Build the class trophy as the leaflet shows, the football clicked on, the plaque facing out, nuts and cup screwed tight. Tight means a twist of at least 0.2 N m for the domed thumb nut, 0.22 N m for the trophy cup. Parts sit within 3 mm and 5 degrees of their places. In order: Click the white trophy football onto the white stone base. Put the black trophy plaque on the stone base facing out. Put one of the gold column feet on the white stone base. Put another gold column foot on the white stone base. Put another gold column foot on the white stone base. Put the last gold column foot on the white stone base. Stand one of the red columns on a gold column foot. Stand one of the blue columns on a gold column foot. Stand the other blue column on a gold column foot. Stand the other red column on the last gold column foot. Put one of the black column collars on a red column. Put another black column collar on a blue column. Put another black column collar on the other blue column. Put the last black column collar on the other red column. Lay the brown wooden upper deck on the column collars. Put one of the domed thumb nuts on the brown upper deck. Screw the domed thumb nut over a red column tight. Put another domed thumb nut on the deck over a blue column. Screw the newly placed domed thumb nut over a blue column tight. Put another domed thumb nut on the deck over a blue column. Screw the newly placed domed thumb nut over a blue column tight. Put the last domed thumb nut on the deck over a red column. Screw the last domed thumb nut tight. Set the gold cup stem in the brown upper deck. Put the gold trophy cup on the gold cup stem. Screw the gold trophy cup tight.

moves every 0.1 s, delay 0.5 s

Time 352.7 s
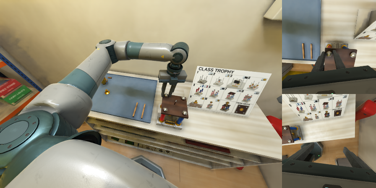C549 R637566291500600500588500453128e657521212 L539612345500600500600500509034e458554369 E528549

L498500499500426499500
L498499500500426499500
L499499500500426500500
L499499500500426500500
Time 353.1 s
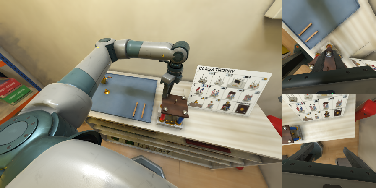C549 R637564291500600500588500453128e657521212 L539611345500600500561500579034e458552369 E528549

L499499499500426500500
L499499499500426499500
L499499499500426499500
L498500500500426500500e500498500
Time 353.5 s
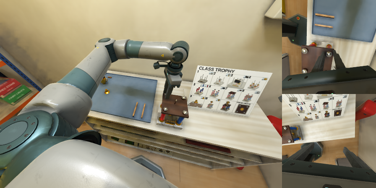C549 R637564291500600500588500453128e657521212 L539611345500600500484500599034e458552369 E528549

L498500500500426500500
L499499500500426500500
L499499499500426500500
L499499499500430500500
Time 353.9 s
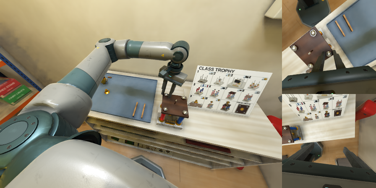C549 R637564291500600500588500453128e657521212 L539611345500600500417500555034e458552369 E528549

L499499499500449500500
L499499499500471500500
hold
L498499500500500500466
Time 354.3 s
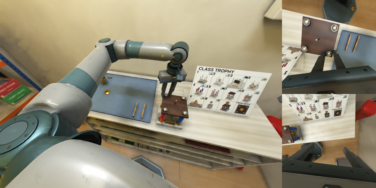C549 R637565291500600500588500453128e657521212 L539611345500600500403500477034e458552369 E528549

L498499500500522500500
L498500500500544500500
L498500499500562500500
L498500499500570500500
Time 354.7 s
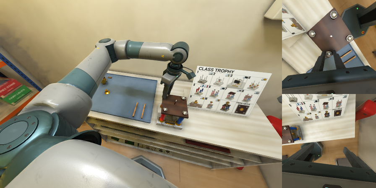C549 R637565291500600500588500453128e657521212 L539611345500600500435500424034e458553369 E528549

L498500499500573500500e500500500
L498500499500574500500
L498500499500574500500
L498500499500574500500
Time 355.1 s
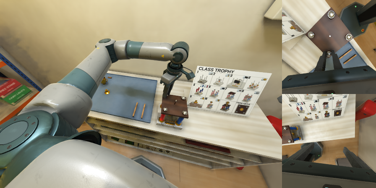C549 R637565291500600500588500453128e657521212 L539611345500600500423500436023e458553369 E528549

L498500499500574500500
L498500499500574500500
L498500499500574500500
L498500499500574501500
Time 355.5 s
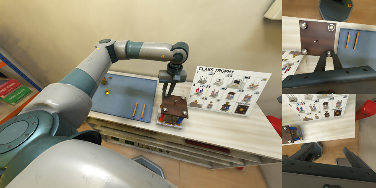C549 R637566291500600500588500453128e657521212 L539612345500600500402500519023e458553369 E528549

L498500499500574501500
L498500500500574500500e500499500
L498500500500574500500
L498500500500574500500
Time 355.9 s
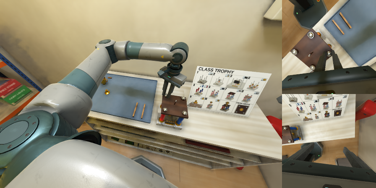C549 R637566291500600500588500453128e657521212 L539612345500600500439500579023e458554369 E528549

L498500500501574500500
L498500500501574500500
L498500500501575500500
L498500500500575500500
